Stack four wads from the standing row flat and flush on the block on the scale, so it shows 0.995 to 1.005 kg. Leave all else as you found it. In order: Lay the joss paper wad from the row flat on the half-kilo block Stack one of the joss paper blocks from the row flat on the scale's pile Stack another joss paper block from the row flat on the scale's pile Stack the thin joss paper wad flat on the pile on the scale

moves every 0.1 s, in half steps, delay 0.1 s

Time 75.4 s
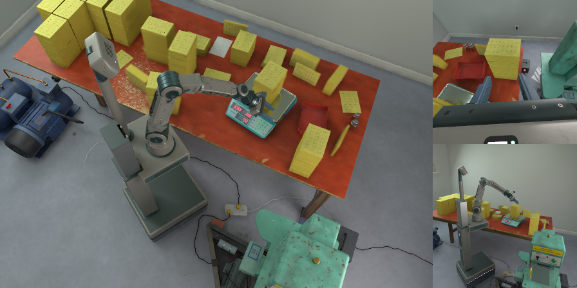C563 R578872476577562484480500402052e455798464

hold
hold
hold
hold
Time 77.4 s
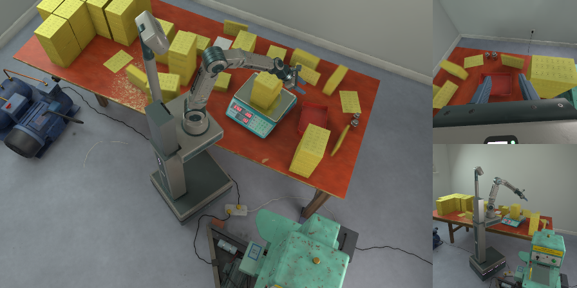C563 R626873521578562489486500401052e505798502

B553501505
B544501504
B534501504
B523501501
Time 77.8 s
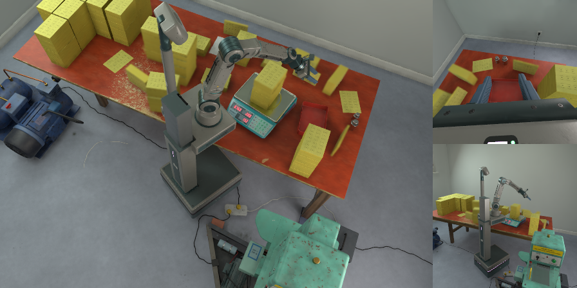C563 R643873538578562491488500401052e522798516

B512501499
hold
hold
hold
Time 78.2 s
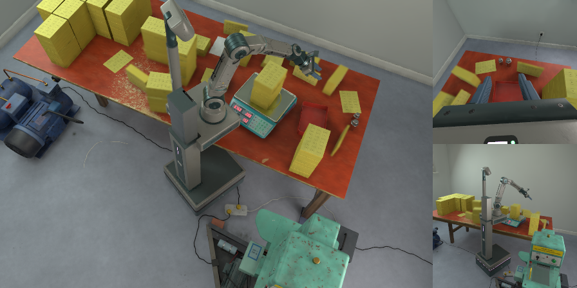C563 R648873542578562491488500401052e527798520

hold
R507514518502500501540 B500500500
R512528538502500501540
R519546565503498503538
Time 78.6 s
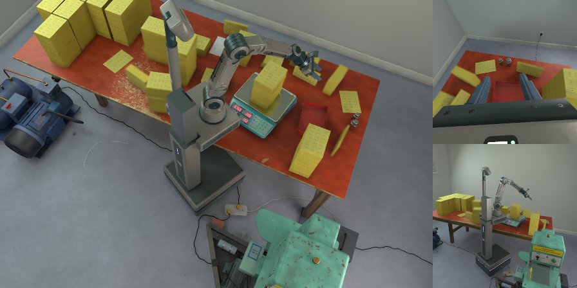C563 R648873543578562491488500401072e528798520

R521558581503498503500
R520562589505498502500
R519564591504498502500
R516562592504498502500
